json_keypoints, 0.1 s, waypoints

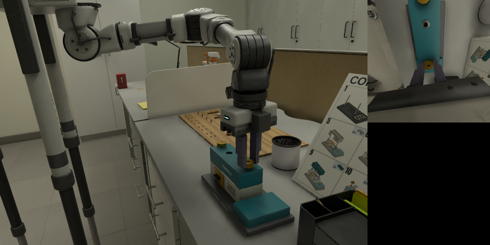R 538 -455 118, 0 0 -100, 99 16 0, 24. Base. Camera 263 -887 382, 28 90 -32, 94 -32 -7
{"arm": {"points": [538.8, -455.4, 238.2, 516.8, -458.9, 118.3, 559.9, -452.0, 118.1]}, "base": [0.0, 0.0, 0.000]}

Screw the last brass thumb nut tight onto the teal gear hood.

{"arm": {"points": [539.1, -455.6, 238.6, 512.7, -456.8, 118.7, 564.3, -454.0, 118.4]}, "base": [0.3, -0.3, 0.000]}
